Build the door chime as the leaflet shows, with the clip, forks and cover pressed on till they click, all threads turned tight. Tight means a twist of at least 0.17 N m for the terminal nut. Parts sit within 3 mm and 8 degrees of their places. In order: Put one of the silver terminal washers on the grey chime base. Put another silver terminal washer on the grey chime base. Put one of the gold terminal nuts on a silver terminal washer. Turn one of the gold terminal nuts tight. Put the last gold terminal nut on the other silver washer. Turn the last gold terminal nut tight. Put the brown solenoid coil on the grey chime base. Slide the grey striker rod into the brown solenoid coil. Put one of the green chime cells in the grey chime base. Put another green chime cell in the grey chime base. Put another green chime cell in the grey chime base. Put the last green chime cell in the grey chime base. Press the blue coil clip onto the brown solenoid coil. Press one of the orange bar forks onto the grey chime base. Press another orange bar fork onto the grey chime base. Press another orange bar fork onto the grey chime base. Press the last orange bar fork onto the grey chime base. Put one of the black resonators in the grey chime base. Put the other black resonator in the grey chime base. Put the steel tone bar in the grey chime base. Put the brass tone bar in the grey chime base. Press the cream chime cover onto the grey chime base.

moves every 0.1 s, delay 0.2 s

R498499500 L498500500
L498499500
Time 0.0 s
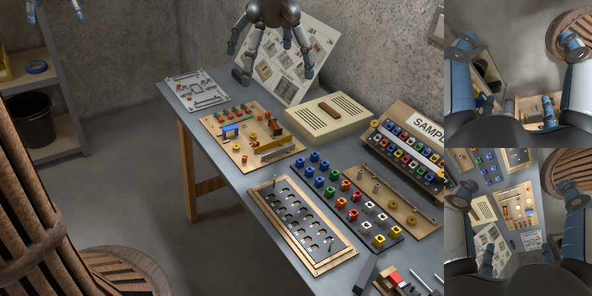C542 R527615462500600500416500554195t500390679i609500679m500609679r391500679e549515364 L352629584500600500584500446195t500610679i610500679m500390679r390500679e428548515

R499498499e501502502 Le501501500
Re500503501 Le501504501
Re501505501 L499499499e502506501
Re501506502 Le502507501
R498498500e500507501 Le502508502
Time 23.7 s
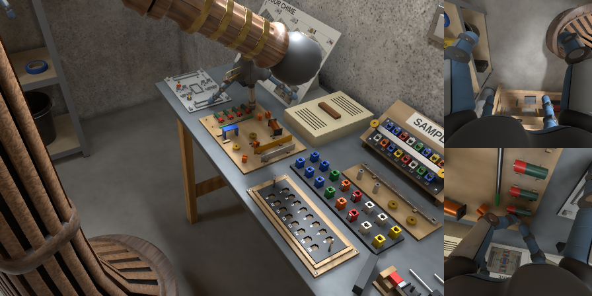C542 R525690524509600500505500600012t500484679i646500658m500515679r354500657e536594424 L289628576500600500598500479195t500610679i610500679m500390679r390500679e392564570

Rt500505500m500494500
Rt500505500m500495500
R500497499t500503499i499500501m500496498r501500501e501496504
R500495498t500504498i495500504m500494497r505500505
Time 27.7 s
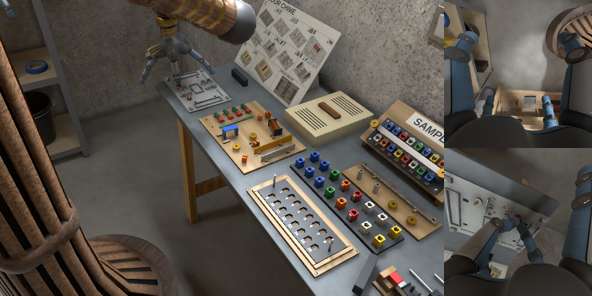C542 R456687561508600501488500599000t500491680i636500666m500508680r366500667e506595474 L289628576500600500598500479195t500610679i610500679m500390679r390500679e392564570

hold
R501499498
hold
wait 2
Rt500503498m500495497r499500499
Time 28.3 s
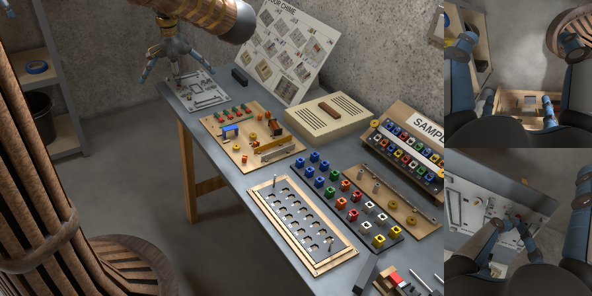C542 R457686561508600501488500599000t500491680i636500666m500508680r366500667e506595473 L289628576500600500598500479195t500610679i610500679m500390679r390500679e392564570

Rt500499499i504500496m500500498r494500496
Rt500494499i509500493m500506499r490500492
Rt500493499i510500492m500508499r490500492
Ri506500495
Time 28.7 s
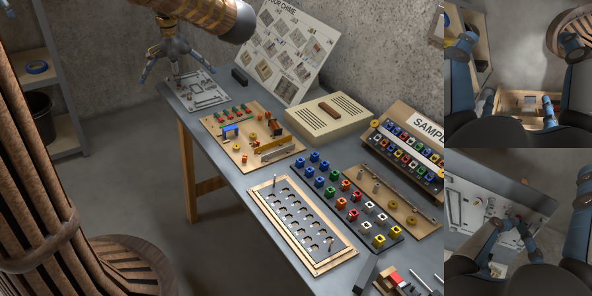C542 R457687561508600501488500599000t500490679i638500664m500508679r362500664e506595474 L289628576500600500598500479195t500610679i610500679m500390679r390500679e392564570

hold
Rm500502501
hold
R501496498
R501491498
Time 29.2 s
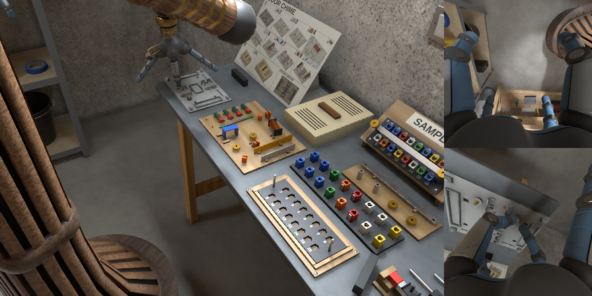C542 R457687561508600501488500599013t500484678i646500658m500516679r354500657e506595474 L289628576500600500598500479195t500610679i610500679m500390679r390500679e392564570

R500485499
R500481499
R500484498e503492505
R500492498
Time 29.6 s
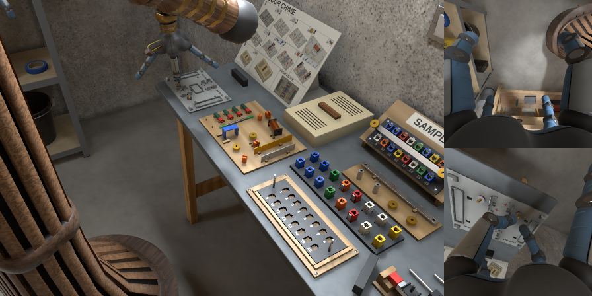C542 R457682561508600501488500599013t500484678i646500658m500517679r354500657e507594473 L289628576500600500598500479195t500610679i610500679m500390679r390500679e392564570

hold
hold
Rt500499501
Rt500486505i495500504m500513504r505500504
Rt500456510i484500512m500544509r517500512
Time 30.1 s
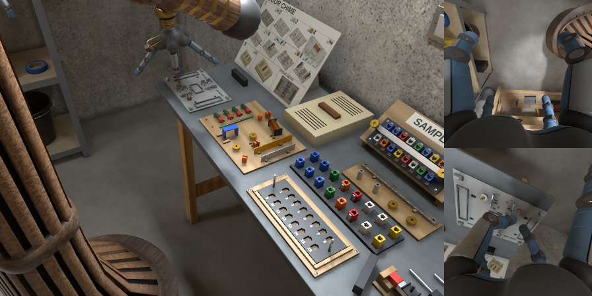C542 R457679561508600501488500599013t500484678i646500658m500517679r354500657e509592474 L289628576500600500598500479195t500610679i610500679m500390679r390500679e392564570

Rt500436506i473500517m500573504r528500517
Rt500433497i471500516m500576495r529500516
Rt500448490i479500510m500552491
hold
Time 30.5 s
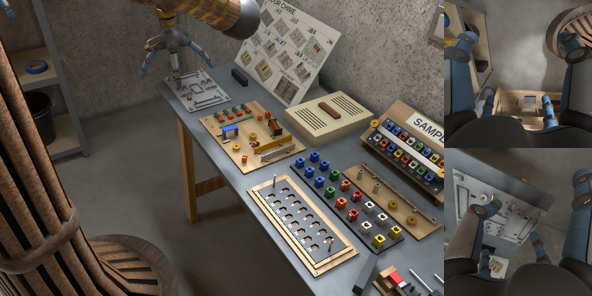C542 R457679561508600501488500599147t500417687i620500675m500584686r380500675e509592474 L289628576500600500598500479195t500610679i610500679m500390679r390500679e392564570

hold
hold
Rt500501500r501500500
R501499498t500508500i497500500m500498500r504500500
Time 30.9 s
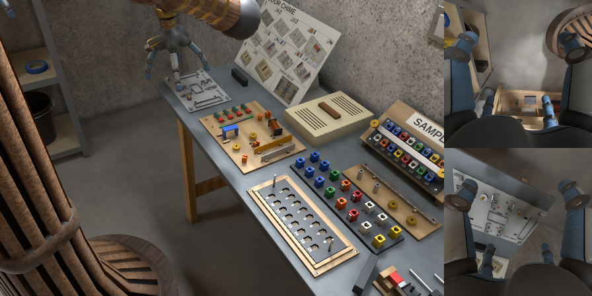C542 R457679561508600501488500599195t500389679i610500679m500609679r389500679e509592474 L289628576500600500598500479195t500610679i610500679m500390679r390500679e392564570

R504496492500498500500t500513500i492500500m500492500r509500500
R508493484500496500500t500512500i489500500m500489500r511500500
R515493475500494500500t500509500i489500500m500490500r511500500
R519496467500491500500t500506500i489500499m500490499r511500499
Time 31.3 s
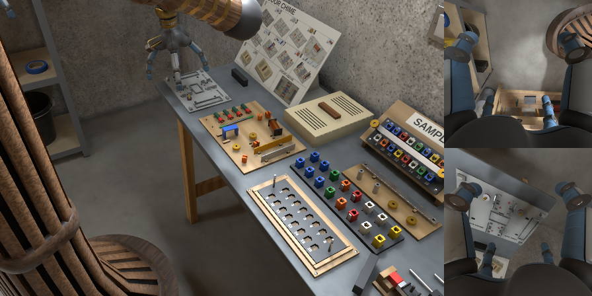C542 R458678559508600501485500599184t500399679i603500679m500603680r397500679e510592473 L289628576500600500598500479195t500610679i610500679m500390679r390500679e392564570

R521499463500488501500t500504500i489500500m500490500r511500500e527497470
R521499463499487501500t500504500i489500500m500490500r511500500e527494470
R522499464499486501500t500506500i488500500m500489500r512500500e525494470
R521500464499485501500t500508500i489500500m500489500r511500500e524493469
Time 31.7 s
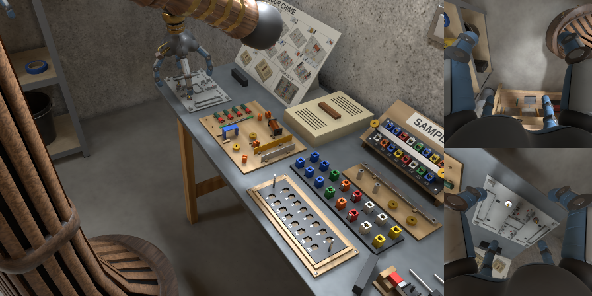C542 R466677545508600503471499596163t500408679i589500679m500590679r411500679e520592461 L289627576500600500598500479195t500610679i610500679m500390679r390500679e392564570

R521500463498485501500t500508500i489500500m500489500r512500500e523490469
R521499463498484501500t500508500i488500500m500489500r512500500
R522499464499483501500t500508500i488500500m500489500r512500500
R521500464499483501500t500509500i488500500m500488500r512500500
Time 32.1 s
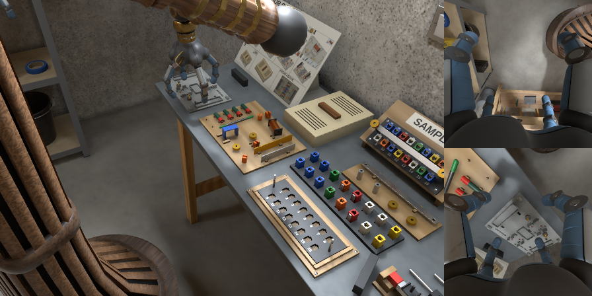C542 R476677527505600504446500584136t500418679i573500679m500574679r428500679e534588442 L289628576500600500598500479195t500610679i610500679m500390679r390500679e392564570

R521500464498483501500t500509500i488500500m500488500r512500500
R521499464498483501500t500510500i488500500m500488500r512500500e518480471
R522499464499483501500t500511500i488500500m500488500r512500500e517478471
R521499464499483501500t500512500i487500500m500487500r512500500
